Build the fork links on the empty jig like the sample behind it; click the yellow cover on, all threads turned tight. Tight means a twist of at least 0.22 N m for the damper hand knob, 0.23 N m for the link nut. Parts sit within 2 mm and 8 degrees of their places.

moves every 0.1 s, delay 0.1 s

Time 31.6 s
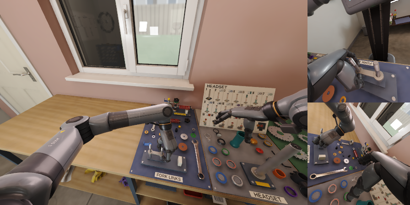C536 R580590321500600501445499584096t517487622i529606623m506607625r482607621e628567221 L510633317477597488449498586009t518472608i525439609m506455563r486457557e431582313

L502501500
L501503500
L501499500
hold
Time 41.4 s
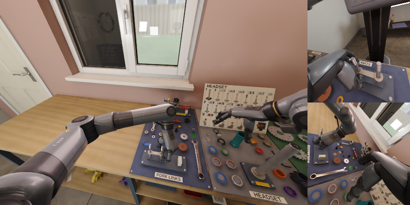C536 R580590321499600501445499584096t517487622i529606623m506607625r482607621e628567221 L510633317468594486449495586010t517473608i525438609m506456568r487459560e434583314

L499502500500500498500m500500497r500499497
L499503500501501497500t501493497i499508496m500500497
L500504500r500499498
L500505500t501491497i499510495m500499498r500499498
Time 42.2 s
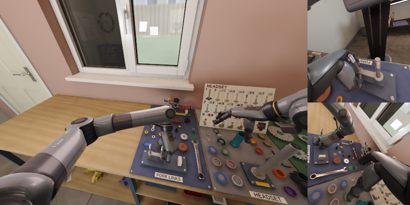C536 R580590321500600501445499584096t517487622i529606623m506607625r482607621e628567221 L510636317471595487450496586009t517472607i525438609m506455564r486457556e434584313

L500506500t502487495i499514492
L500506500t502485494i499515491
L499506500500500500500i499516491
L499505500t502486495i499515492
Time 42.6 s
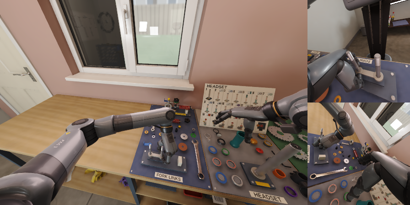C536 R580590321500600501445499584096t517487622i529606623m506607625r482607621e628567221 L510639317471595487450496586009t517472607i525438609m506455564r486457556e434586313

L500505500t503485494i499516491
L500506500
L499506500
L499505500
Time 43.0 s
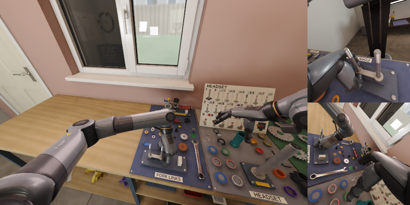C536 R580590321500600501445499584096t517487622i529606623m506607625r482607621e628567221 L510641317471595487449496586009t517472608i525438609m506455564r486457556e434586313

L500505500
L500505500
Le500498501
hold
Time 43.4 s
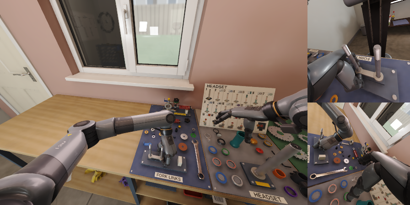C536 R580590321500600501445499584096t517487622i529606623m506607625r482607621e628567221 L510643317471595487449496586009t517472607i525438609m506455564r486457556e435587313

hold
hold
Lt501492498i499509496
Lt499500500i500501500
Lt500501500i500499500
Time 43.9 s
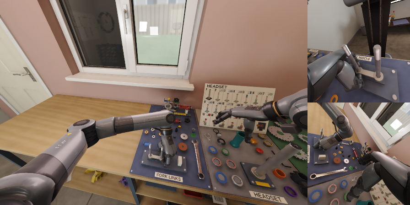C536 R580590321500600501445499584096t517487622i529606623m506607625r482607621e628567221 L510642317471595487449496586009t517472607i525438609m506455564r486457556e434586313

L499502500t500502500i500498500
Lt500503500i500498499
Lt500504501i500497500
Lt500505501i500496500
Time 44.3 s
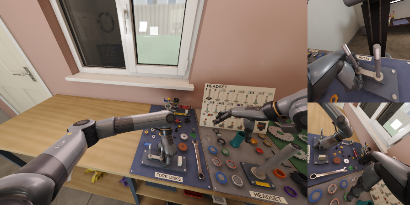C536 R580590321500600501445499584096t517487622i529606623m506607625r482607621e628567221 L510643317471595487450496586013t517474607i526436609m506455564r486457556e434587313

Lt500504500i500496500
Lt500503500i500496501
Lt500501500
L500495500t500499500m500501502r500501502
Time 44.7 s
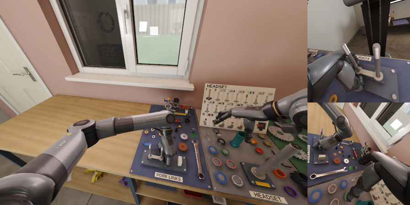C536 R580590321500600501445499584096t517487622i529606623m506607625r482607621e628567221 L510643317471595487450496586019t517479607i526432609m506455564r486457556e434587312

L500487500t500498500
L500478500t500497500m500501505r500502504
L500472500i500500499m500500506r500501505
L500468500m500501507r500501505
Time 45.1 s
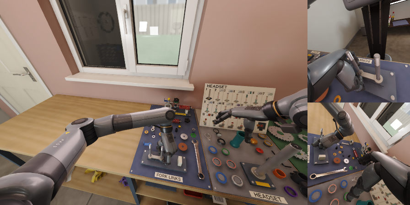C536 R580590321500600501445499584096t517487622i529606623m506607625r482607621e628567221 L510636317471595487450496586017t517477608i526431610m506456567r487459559e434585313

L500466500m500500505r500501505
L500465501499497500500m500500504r500501504
L500464503499493501500e496482504
L500467508500488502500r500500502
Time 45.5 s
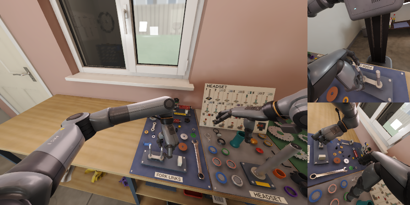C536 R580590321499600501445499584096t517487622i529606623m506607625r482607621e628567221 L510620317471595485446496584016t517476608i526431609m506456574r487460566e432578315

L500471514500483502500m500500501
L500482520499479502500t500499500i500501500
L500494528499476502500t501495498i500505498m500500499r500500499
L500506531499474502500t500499500i500501500m500501500r500500501
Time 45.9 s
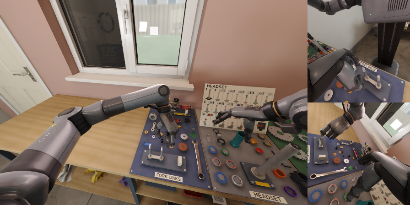C536 R580590321499600501445499584096t517487622i529606623m506607625r482607621e628567221 L510611324473594478427495568015t517475608i526431609m506456575r487460567e429574315

L500513530499472502500t501494498i500505498m500500498r500500498
L500517528499471502500t500501501i500499501m500500501r500500501
L499520527499470502500t500498500i500503500m500500499r500500499e485503494
L499522525499470502500t499503501i500498502m500500501r500500501
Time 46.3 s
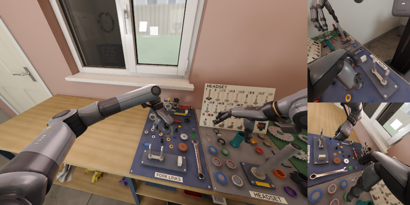C536 R580590321499600501445499584096t517487622i529606623m506607625r482607621e628567221 L510617336482592467406493532010t518472607i526435608m506456574r487460566e425575313

L499524524499470502500i500499501
L499526524498470501500
L499529526498470501500
L499532526498473501500
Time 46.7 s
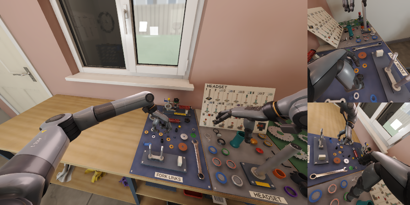C536 R580590321500600501445499584096t517487622i529606623m506607625r482607621e628567221 L511629348498591458402490483012t517474607i526434609m506456575r487460567e418579310

L499533524499479500500
L500530519500486500500
L501524512500493500500
L501516506e505503501
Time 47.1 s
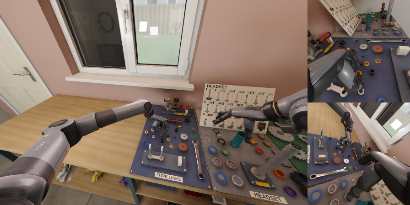C536 R580590321500600501445499584096t517487622i529606623m506607625r482607621e628567221 L511641356508590457408489461013t517474607i526434609m506456575r487460567e420584309

hold
hold
hold
L499501499
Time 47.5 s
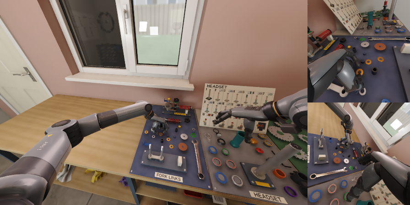C536 R580590321500600501445499584096t517487622i529606623m506607625r482607621e628567221 L511643357508590457408490461013t517474607i526434609m506456575r487460567e420583309

L499502498
L500503498
L500504499
L500504500
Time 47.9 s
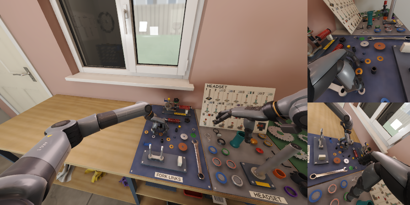C536 R580590321500600501445499584096t517487622i529606623m506607625r482607621e628567221 L511644356508590457408490461013t517474607i526434609m506456575r487460567e420584309

hold
hold
L500500500t500497500i500503500
Lt500495500i499505500
hold
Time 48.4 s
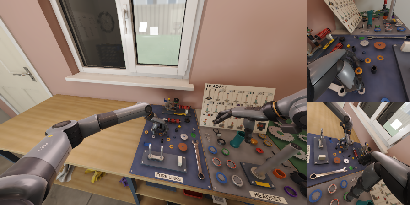C536 R580590321500600501445499584096t517487622i529606623m506607625r482607621e628567221 L511645356508590457408490461009t517472607i526436609m506456575r487460567e420584309

Li499505500
Lt501502499i500501499
Lt501499499i500504498m500500499r500500499
Lt501495498i499505497m500500497r500500497
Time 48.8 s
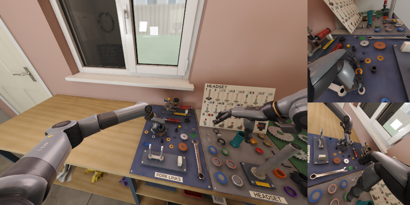C536 R580590321500600501445499584096t517487622i529606623m506607625r482607621e628567221 L511645357508590457408490461008t517472607i525438609m506456575r487460567e420584309

Lt501494498i500506497
Lt501493498i500507497m500500497r500500497
Lm500500497r500500497
L500500500m500500497r500500497
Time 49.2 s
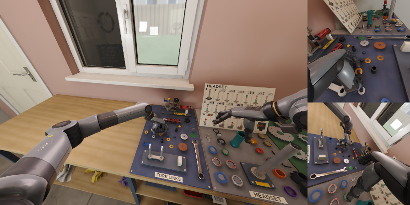C536 R580590321500600501445499584096t517487622i529606623m506607625r482607621e628567221 L511645356508590457408490461008t517471608i525438609m506456571r487460563e420584309

Lt501493497m500500497r500500497
Lm500500497r500500497
L500498500
L500489499499502500500t502493497m500500497r500499497
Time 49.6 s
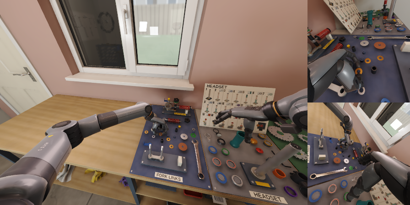C536 R580590321500600501445499584096t517487622i529606623m506607625r482607621e628567221 L511644356508590457408490461007t516471608i525439609m506456567r487460559e420584309

L500477497499505500500
L500465490500513500500
L501458481501522500500t502493497i499507497m500499498r500499499
L501460474500529500500
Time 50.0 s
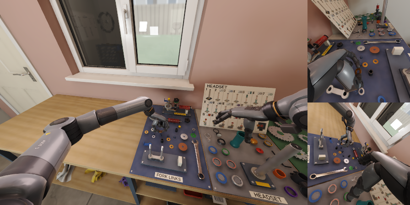C536 R580590321500600501445499584096t517487622i529606623m506607625r482607621e628567221 L511633353502590457404490474007t516471608i525439609m506456565r487459557e420581310

L501466470500531500500
L501471467500532500500e511486507
L501474464500532500500
L500478459499532500500
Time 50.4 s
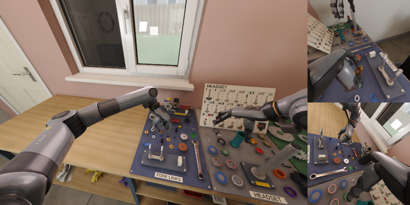C536 R580590321500600501445499584096t517487622i529606623m506607625r482607621e628567221 L510620341483591461402490519007t516471608i525440609m506455564r487458557e424576313

L500480456499531500500
L500486457500525501500
L499493461500517501500
L499501472500509500500
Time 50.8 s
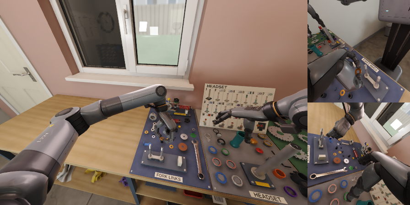C536 R580591321499600501445499584096t517487622i529606623m506607625r482607621e628567221 L510613323469591471417489555007t516471608i525440609m506455564r487458557e427573315

L499506483
L499505492
L500502497499500500500
hold
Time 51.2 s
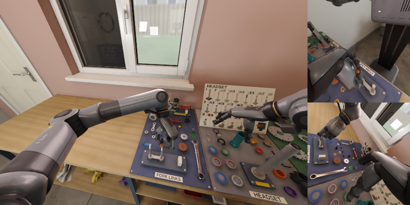C536 R580590321500600501445499584096t517487622i529606623m506607625r482607621e628567221 L509614317467591473420489559007t516471608i525440609m506455564r487458557e426575314

hold
L500490500t503492496r500499500e500491502
L499481501e499489502
L496478502e498491501
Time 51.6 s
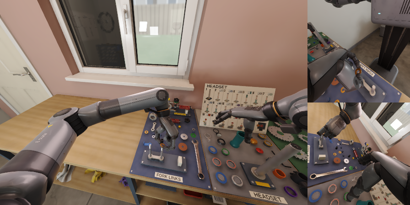C536 R580590321500600501445499584096t517487622i529606623m506607625r482607621e628567221 L509611317467590473420489559007t516471608i525439609m506455564r486457557e426573314

L492481504500498500500e493491499
L481488510500491500500
L469496515500483500500
L463503518499476500500
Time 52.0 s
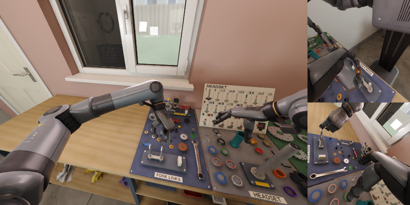C536 R580591321499600501445499584096t517487622i529606623m506607625r482607621e628567221 L501605321471591469413489548007t516471607i525439609m506455564r486457557e416570311

L463507518499472500500
L466510517500470500500
L469511515500470500500
L470512513500470500500e463489467
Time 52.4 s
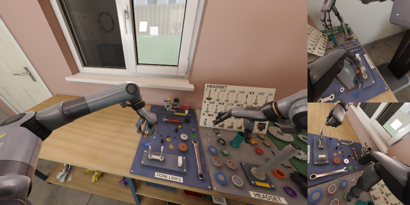C536 R580591321499600501445499584096t517487622i529606623m506607625r482607621e628567221 L488609328488590459401490507007t516471607i525439609m506455564r486457557e398568299

L472513513500470500500e467484467
Re500502500 L473514512500470500500e472485467
L474515512500470500500
L474518511500470500500
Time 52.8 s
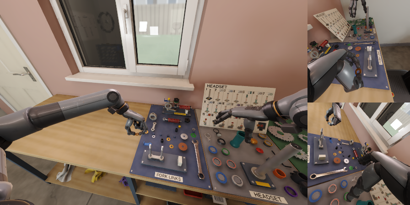C536 R580590321499600501445499584096t517487622i529606623m506607625r482607621e628568221 L478614332504590458406490469007t516471607i525439609m506455564r486457557e388563289

L475520510500471500500
L475522510500470500500
L476525510501470500500
L477531509501470500500
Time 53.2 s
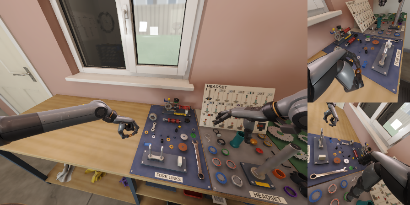C536 R580591321499600501445499584096t517487622i529606623m506607625r482607621e628568221 L468623337522590464429490431007t516471607i525439609m506455564r486457557e381557276

L479536508500471500500
L484538506500477500500
L490538503500484500500
L495532501501492500500
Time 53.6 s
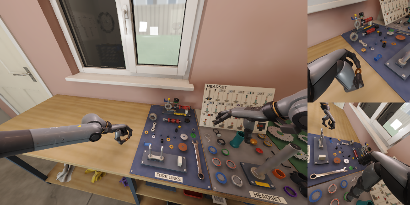C536 R580591321499600501445499584096t517487622i529606623m506607625r482607621e628568221 L460638341534590475459490409007t516471607i525439609m506455564r486457557e378556269

L498523500
L499514500
L500508501
L500506501
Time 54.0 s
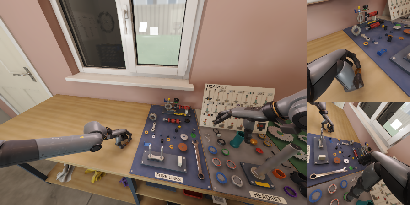C536 R580591321500600501445499584096t517487622i529606623m506607625r482607621e628568221 L459647341536591477463491408007t516471607i525439609m506455564r486457557e378562269

L500505500
L500504500
L500503500
L500503500
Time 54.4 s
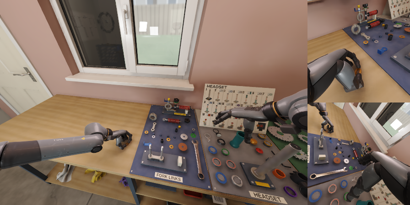C536 R580591321500600501445499584096t517487622i529606623m506607625r482607621e628568221 L459649341536591477463491408007t517471607i525439609m506455564r486457557e378564270

L499504500
hold
hold
Lt503493498i500506498
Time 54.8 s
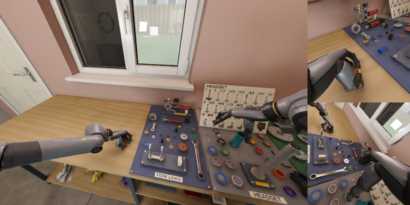C536 R580591321500600501445499584096t517487622i529606623m506607625r482607621e628568221 L459650341535591477463491408006t517470607i525440609m506455564r486457557e378565270

Lt503492497
Li499507497
Rm500493500r500499500
Rm500467495r502480501
